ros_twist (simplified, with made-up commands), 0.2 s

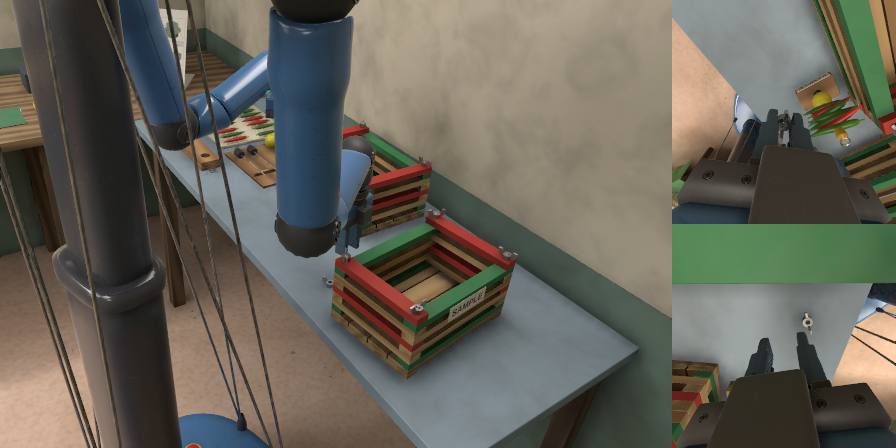R 390 -71 96, 0 0 -100, -100 -4 0, 32. L 467 195 220, -1 -1 -100, 53 -85 0, 17. Base. Camera -461 -701 843, 66 52 -55, 65 -76 7

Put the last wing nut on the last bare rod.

right_twist: {linear: {x: -0.146, y: 0.028, z: -0.126}, angular: {x: -0.01, y: -0.01, z: 0.38}}
right_gripper: {position: 0.032}
left_twist: {linear: {x: 0.229, y: 0.156, z: -0.020}, angular: {x: 0.02, y: -0.03, z: 0.46}}
left_gripper: {position: 0.000}
cmd_vel: {linear: {x: 0.000, y: 0.000}, angular: {z: 0.00}}
